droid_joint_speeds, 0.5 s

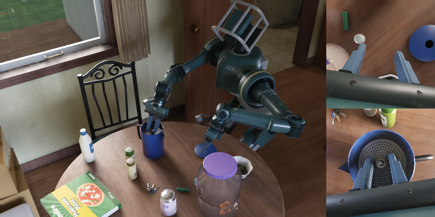R joints 79 -13 -59 54 -132 81 22, 592 157 154, 42 30 -86, 58 -81 0, 31. L joints -44 91 56 122 -91 80 -12, 404 378 151, 35 -6 -93, -67 -71 -21, 55. Torso joints 260. Base. Camera 956 1509 1317, -24 -76 -60, -94 34 -5

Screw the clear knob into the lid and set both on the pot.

[-0.01, 0.00, 0.02, 0.00, -0.02, 0.00, -0.01, 0.72, -0.70, 0.14, 0.61, -0.09, 0.05, 0.01, -0.28, 0.50, 0.002, 0.000, 0.000, 0.000]
